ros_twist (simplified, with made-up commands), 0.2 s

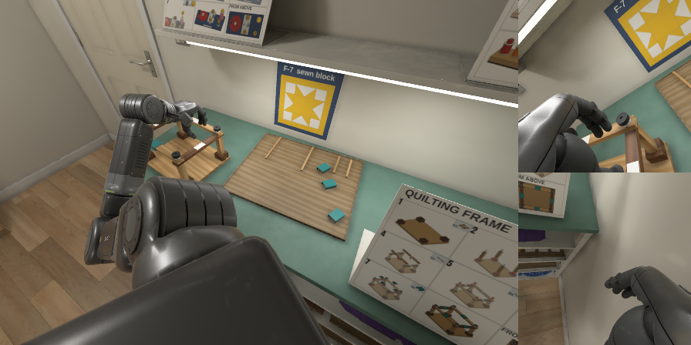R 277 -376 204, -25 4 -97, 95 -16 -26, 96, tips 15 -12 123, 21 106 124, 4 106 125, -13 107 122, -28 104 102. L 125 697 214, 23 21 -95, -73 -60 -31, 43, tips 15 -18 124, 23 -76 126, 6 -76 126, -10 -40 66, -21 -39 60. Base. Head 62 46. Camera 27 72 618, 33 62 -72, 88 -47 0

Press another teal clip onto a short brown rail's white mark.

right_twist: {linear: {x: 0.000, y: -0.002, z: -0.001}, angular: {x: 0.00, y: 0.00, z: 0.00}}
right_gripper: {position: 0.096}
right_thumb: {thumb_x: 0.000, thumb_y: 0.000, thumb_z: 0.000}
right_index: {index_x: 0.000, index_y: 0.000, index_z: 0.000}
right_middle: {middle_x: 0.000, middle_y: 0.000, middle_z: 0.000}
right_ring: {ring_x: 0.000, ring_y: 0.000, ring_z: 0.000}
right_little: {little_x: 0.000, little_y: 0.000, little_z: 0.000}
left_twist: {linear: {x: 0.210, y: -0.108, z: 0.005}, angular: {x: 0.21, y: -0.19, z: 0.42}}
left_gripper: {position: 0.043}
left_thumb: {thumb_x: 0.000, thumb_y: 0.000, thumb_z: 0.000}
left_index: {index_x: 0.000, index_y: 0.000, index_z: 0.000}
left_middle: {middle_x: 0.000, middle_y: 0.000, middle_z: 0.000}
left_ring: {ring_x: 0.000, ring_y: 0.000, ring_z: 0.000}
left_little: {little_x: 0.000, little_y: 0.000, little_z: 0.000}
cmd_vel: {linear: {x: 0.000, y: 0.000}, angular: {z: 0.00}}
head: {pan: 0.00, tilt: 0.00}
